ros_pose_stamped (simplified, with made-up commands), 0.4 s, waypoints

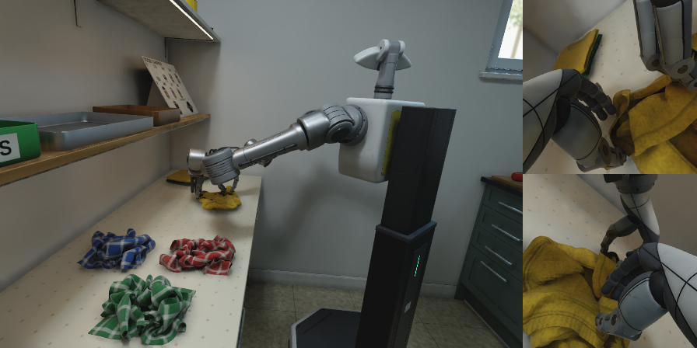R 624 265 866, 0 2 -100, 66 75 1, 28, tips 15 29 134, 25 73 135, 6 73 135, -12 73 131. L 715 372 833, 4 2 -100, -87 49 -3, 49, tips 13 -18 134, 25 -83 135, 6 -84 135, -12 -84 131. Base. Camera -473 1036 1313, 72 -64 -26, -65 -75 7
right_pose: {position: {x: 0.6236, y: 0.2648, z: 0.8660}, orientation: {x: -0.352, y: -0.936, z: -0.008, w: 0.001}}
right_gripper: {position: 0.0279}
right_thumb: {thumb_x: 0.0150, thumb_y: 0.0287, thumb_z: 0.1337}
right_index: {index_x: 0.0246, index_y: 0.0726, index_z: 0.1353}
right_middle: {middle_x: 0.0065, middle_y: 0.0730, middle_z: 0.1353}
right_ring: {ring_x: -0.0115, ring_y: 0.0731, ring_z: 0.1314}
left_pose: {position: {x: 0.7146, y: 0.3720, z: 0.8333}, orientation: {x: -0.505, y: 0.863, z: -0.004, w: 0.023}}
left_gripper: {position: 0.0494}
left_thumb: {thumb_x: 0.0132, thumb_y: -0.0179, thumb_z: 0.1342}
left_index: {index_x: 0.0247, index_y: -0.0831, index_z: 0.1350}
left_middle: {middle_x: 0.0064, middle_y: -0.0839, middle_z: 0.1352}
left_ring: {ring_x: -0.0118, ring_y: -0.0845, ring_z: 0.1310}
base: {forward: 0.0000, left: 0.0000, turn_left: 0.000}

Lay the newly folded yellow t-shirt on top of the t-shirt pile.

right_pose: {position: {x: 0.6233, y: 0.2643, z: 0.8645}, orientation: {x: -0.351, y: -0.936, z: -0.009, w: 0.001}}
right_gripper: {position: 0.0278}
right_thumb: {thumb_x: 0.0151, thumb_y: 0.0284, thumb_z: 0.1338}
right_index: {index_x: 0.0246, index_y: 0.0720, index_z: 0.1351}
right_middle: {middle_x: 0.0065, middle_y: 0.0719, middle_z: 0.1353}
right_ring: {ring_x: -0.0115, ring_y: 0.0721, ring_z: 0.1314}
left_pose: {position: {x: 0.7141, y: 0.3726, z: 0.8312}, orientation: {x: -0.506, y: 0.862, z: -0.003, w: 0.024}}
left_gripper: {position: 0.0487}
left_thumb: {thumb_x: 0.0136, thumb_y: -0.0193, thumb_z: 0.1341}
left_index: {index_x: 0.0247, index_y: -0.0832, index_z: 0.1350}
left_middle: {middle_x: 0.0064, middle_y: -0.0833, middle_z: 0.1352}
left_ring: {ring_x: -0.0117, ring_y: -0.0847, ring_z: 0.1310}
base: {forward: -0.0002, left: 0.0000, turn_left: 0.000}
